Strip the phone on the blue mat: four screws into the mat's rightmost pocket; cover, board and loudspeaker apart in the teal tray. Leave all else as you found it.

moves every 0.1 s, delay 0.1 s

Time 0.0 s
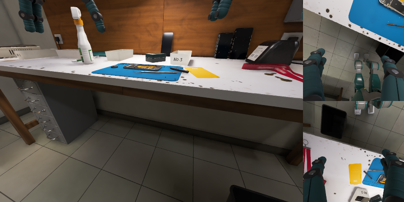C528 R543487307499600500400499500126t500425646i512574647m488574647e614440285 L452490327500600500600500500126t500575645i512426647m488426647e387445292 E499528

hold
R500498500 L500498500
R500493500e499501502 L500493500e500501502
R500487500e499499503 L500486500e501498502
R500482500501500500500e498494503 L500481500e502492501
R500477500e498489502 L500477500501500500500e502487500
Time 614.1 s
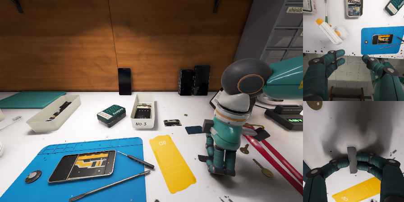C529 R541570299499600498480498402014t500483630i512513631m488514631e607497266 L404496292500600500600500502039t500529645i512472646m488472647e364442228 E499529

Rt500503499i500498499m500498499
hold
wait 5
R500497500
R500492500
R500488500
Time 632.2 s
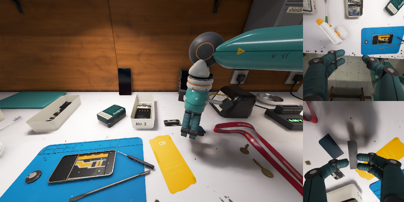C529 R528559317499600498464498407016t500481630i512514631m488514631e592494278 L404496292500600500600500502039t500529645i512472646m488472647e364442228 E499529

R478498497500469500500
R478497497500469500500
R478498497500470500500
R477498497500470500500
R478499497500470500500
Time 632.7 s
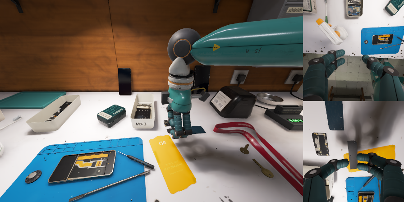C529 R516558316501600498521498402016t500481630i512514631m488514631e583492282 L404496292500600500600500502039t500529645i512472646m488472647e364442228 E499529

R479498498500470500500
R480498497500469500500
R480499497500469501500
R481499498500470501500
R482499498500470500500
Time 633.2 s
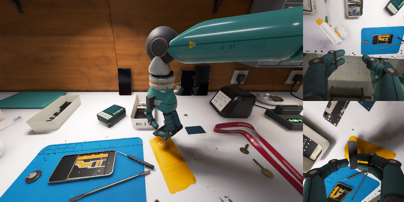C529 R505557314501600498571498430016t500481630i512514631m488514631e574490286 L404496292500600500600500502039t500529645i512472646m488472647e364442228 E499529

R483500498500470500500
R484501497500469500500
R485500498501469500500
R486500499501470500500
R487502498500470500500
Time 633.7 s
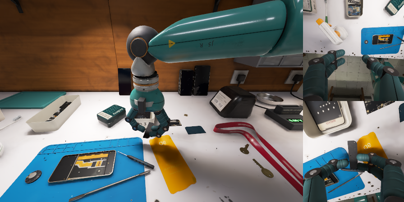C529 R496557313502600500598498480016t500481630i512514631m488514631e565487288 L404496292500600500600500502039t500529645i512472646m488472647e364442228 E499529

R490503498500472500500
R494502499500482500500
hold
hold
hold
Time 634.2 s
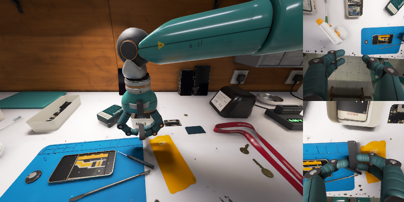C529 R492558312502600500599498513016t500481630i512514631m488514631e561486288 L404496292500600500600500502039t500529645i512472646m488472647e364442228 E499529

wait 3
Rm500498498
hold
hold
Rm500498499
hold
